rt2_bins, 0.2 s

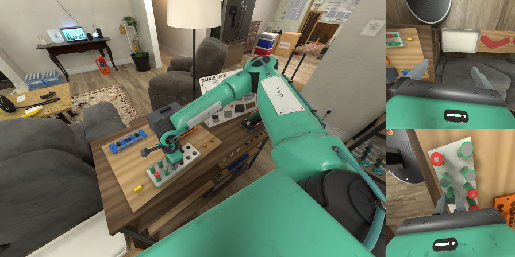R 439 -101 66, -1 0 -100, 99 14 -1, 20. L 405 351 366, 0 0 -100, 0 100 0, 110. Base. Head -28 45. Camera 127 -36 598, 63 -33 -71, -46 -89 0

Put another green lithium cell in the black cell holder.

0 128 127 149 128 128 128 232 128 128 128 128 128 128 0 128 128 128 128 128
